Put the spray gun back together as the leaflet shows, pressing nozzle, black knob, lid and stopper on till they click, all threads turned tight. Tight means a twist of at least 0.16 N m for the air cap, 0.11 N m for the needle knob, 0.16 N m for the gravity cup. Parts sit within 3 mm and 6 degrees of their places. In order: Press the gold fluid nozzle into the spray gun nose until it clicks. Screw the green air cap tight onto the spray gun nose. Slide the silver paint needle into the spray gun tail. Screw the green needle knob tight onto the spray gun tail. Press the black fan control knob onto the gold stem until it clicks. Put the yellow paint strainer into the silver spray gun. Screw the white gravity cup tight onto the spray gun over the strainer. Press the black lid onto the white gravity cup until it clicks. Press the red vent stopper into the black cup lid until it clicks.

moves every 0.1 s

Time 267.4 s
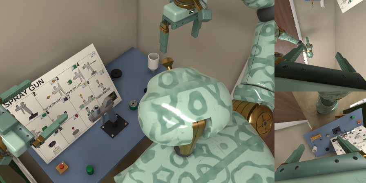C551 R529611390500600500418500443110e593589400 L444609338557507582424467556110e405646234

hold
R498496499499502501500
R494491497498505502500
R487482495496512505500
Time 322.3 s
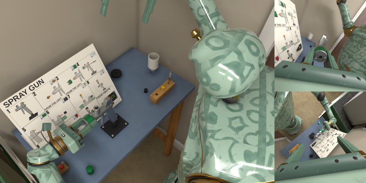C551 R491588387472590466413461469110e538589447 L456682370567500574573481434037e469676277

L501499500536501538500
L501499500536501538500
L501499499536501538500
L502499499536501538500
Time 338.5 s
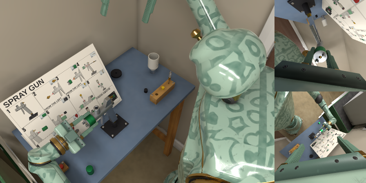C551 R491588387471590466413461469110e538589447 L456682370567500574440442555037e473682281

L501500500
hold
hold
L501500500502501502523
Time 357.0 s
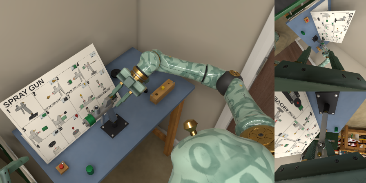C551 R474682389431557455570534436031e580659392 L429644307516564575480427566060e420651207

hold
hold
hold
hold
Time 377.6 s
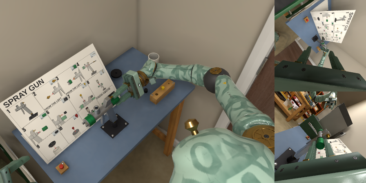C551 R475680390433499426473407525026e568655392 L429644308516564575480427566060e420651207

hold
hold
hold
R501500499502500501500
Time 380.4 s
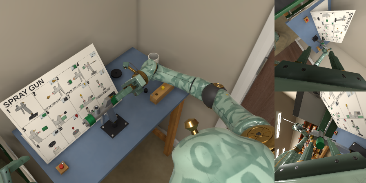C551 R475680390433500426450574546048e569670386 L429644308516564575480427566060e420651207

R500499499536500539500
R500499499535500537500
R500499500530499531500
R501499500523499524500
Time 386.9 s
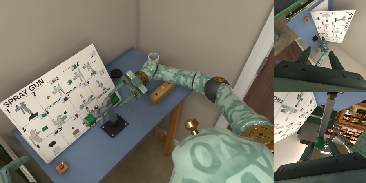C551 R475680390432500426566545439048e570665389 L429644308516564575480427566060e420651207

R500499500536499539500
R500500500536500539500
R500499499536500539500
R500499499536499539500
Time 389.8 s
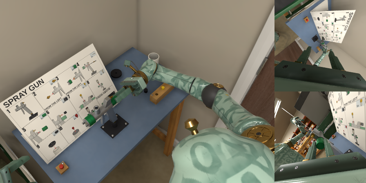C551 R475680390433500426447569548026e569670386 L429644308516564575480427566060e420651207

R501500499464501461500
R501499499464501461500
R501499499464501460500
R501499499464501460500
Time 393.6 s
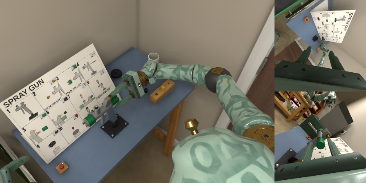C551 R475680389432500427470409527048e569655392 L429644308516564575480427566060e420651207

hold
hold
R501499500
hold
R503499502
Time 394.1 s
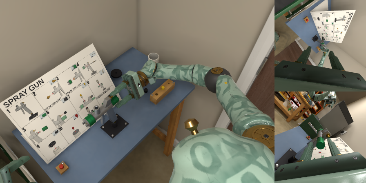C551 R475680389432500427470409527048e569655392 L429644308516564575480427566060e420651207

R506499506
R512499513
R518499518502499501500
R524496522513496507500
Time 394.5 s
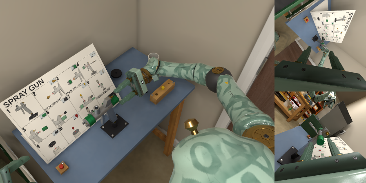C551 R479680394432501426471408526048e570655392 L429644308516564575480427566060e420651207

R527491523524492513500
R527486522532490517500
R526484519535488520500
R524482517535486521500
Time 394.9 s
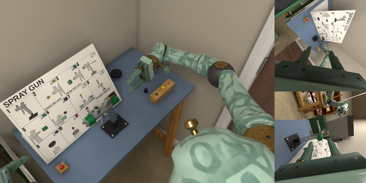C551 R490675403440517422492402484048e571648394 L429644308516564575480427566060e420651207

R522483515535485521500
R520484514535485521500
R520485513535484521500
R519486512534483520500e511477502
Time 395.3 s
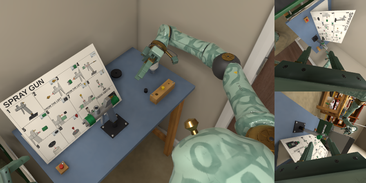C551 R499669410447539425528425441048e574640395 L429644308516564575480427566060e420651207

R518488512534482520500
R517492512534481519500
R517496513534481518500
R515502512533480517500
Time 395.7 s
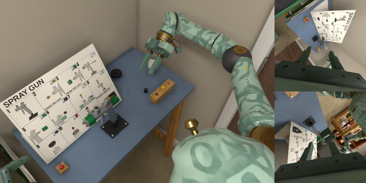C551 R506666415451560436561472426048e580633395 L429644308516564575480427566060e420651207

R513509510533480516500
R510515509533479515500
R508519508533479513500
R505522507533478512500
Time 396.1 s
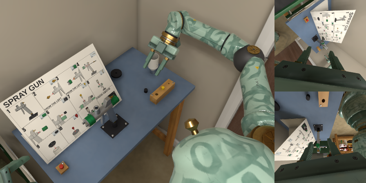C551 R510670419452574452580515443048e589632394 L429644308516564575480427566060e420651207

R504523506534478510500
R503524506534478508500
R502525506533478507500
R501526506533478505500
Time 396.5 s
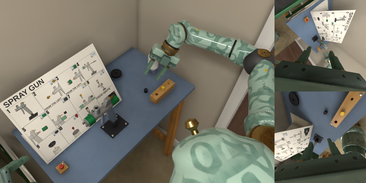C551 R511682422453586480588547492048e598634392 L429644308516564575480427566060e420651207

R500526506534479503500
R500527506534479501500
R500527506533479499500
R500529507533479497500
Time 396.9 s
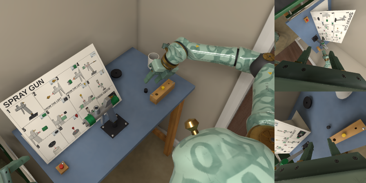C551 R511694425453588509582540542048e603637390 L429644308516564575480427566060e420651207

R500531507533480495500e503504499
R501534509533481493500
R502534510529483493500
R503528509518489495500
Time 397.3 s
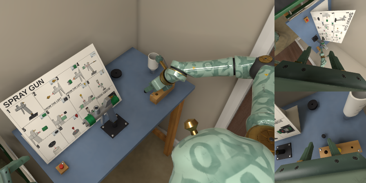C551 R511708429454581535567506574048e603640390 L429644308516564575480427566060e419651207

R504520508
R503510505502500500500
R502503502
hold
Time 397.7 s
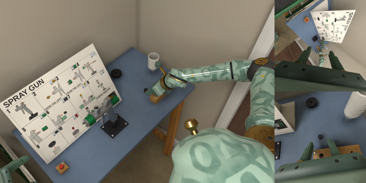C551 R512713431454579539564500577048e602642390 L429644308516564575480427566060e420651207

hold
hold
hold
R498502502500500500488
R495505504
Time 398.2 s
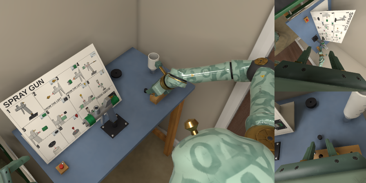C551 R512714432454579539565500576036e602642391 L429644308516564575480427566060e420651207

R490510507
R488513510
R488514510
R491513508
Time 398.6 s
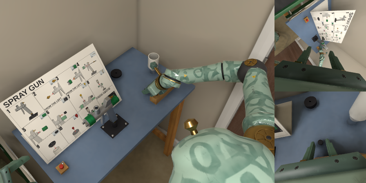C551 R507719436454580539565500576036e595645392 L429644308516564575480427566060e419651207

R495509505
R497505503
R499501501
hold
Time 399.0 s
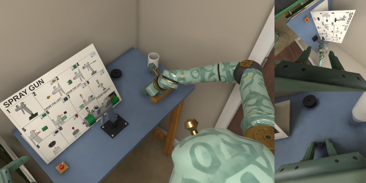C551 R506721437454580539565500576036e593647393 L429644308516564575480427566060e420651207

hold
hold
R501500499500500500464
hold
R501499499
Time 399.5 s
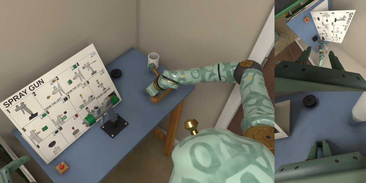C551 R506721437454579539565500576017e593647393 L429644308516564575480427566060e419651207

R501499499
R502496498
R503491498500501500500
R504481496497503501500
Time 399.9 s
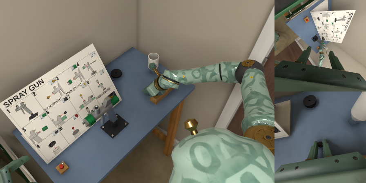C551 R506720436454580539565500576017e594646392 L429644308516564575480427566060e420651207

R503471493493507503500
R497461491486516507500e508484499
R490455490479523510500e501484501
R483454487474526511500e495486502
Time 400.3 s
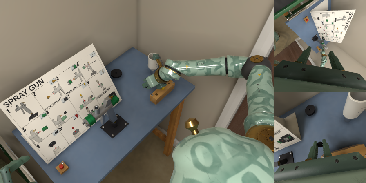C551 R505705433454582534578520559017e597640392 L429644308516564575481427566060e420651207

R480457485471527511500e491489503
R480459483469526511500
R481461481468524510500
R481463478468521508500
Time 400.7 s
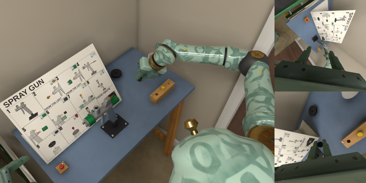C551 R498688425450585514586549512017e593636393 L429644308516564575480427566060e420651207

R482466476467519507500
R483468473467516506500
R484469470466514506500
R485471466466512505500
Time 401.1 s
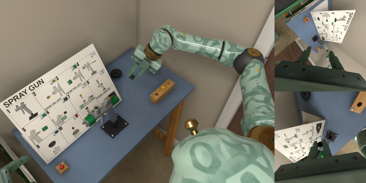C551 R490674414443581486579551466017e589635394 L429644308516564575480427566060e420651207

R484475463467510504500
R482483460468507502500
R480491459470504502500
R482499468478502501500
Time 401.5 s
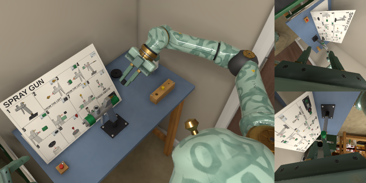C551 R483666398437565458573530438017e585638395 L429644308516564575480427566060e420651207

R487503481487501501500
R494503492494501501500
hold
R500500500
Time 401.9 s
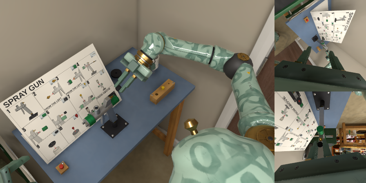C551 R479667393436559451572523434017e583641395 L429644308516564575480427566060e420651207

hold
hold
R500501499
R499503498e499499500
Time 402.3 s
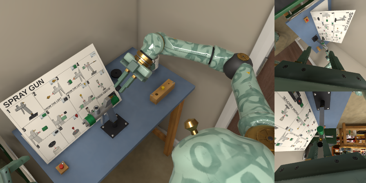C551 R479668393436559451572523434017e583641395 L429644308516564575480427566060e420651207

R497508498e497499500
R496511498
R495513498
R496512498
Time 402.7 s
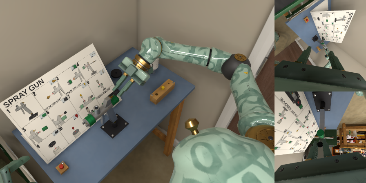C551 R477672392436559451572523434017e581642395 L429644308516564575480427566060e420651207

R496507497
R496502496
R496500494
R496500494
